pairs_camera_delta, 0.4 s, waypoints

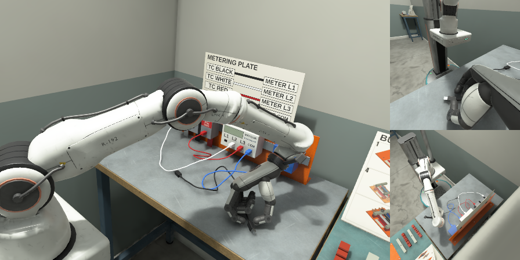R 159 279 830, -4 100 -7, -100 -4 8, 8, tips 24 45 154, 25 88 156, 9 61 105, -14 57 94, -30 55 85. Base. Camera 596, 8 -90 -42

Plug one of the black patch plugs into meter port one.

position x=-9 y=-1 z=-3 rotation rx=-0.3 ry=-0.3 rz=+0.7 grip=-1 thumb thumb_x=+0 thumb_y=+1 thumb_z=+0 index index_x=+0 index_y=+0 index_z=+0 middle middle_x=+0 middle_y=+1 middle_z=+0 ring ring_x=+0 ring_y=+0 ring_z=+0 little little_x=+1 little_y=+0 little_z=+0 | base forward=+0 left=+0 turn_left=+0.0
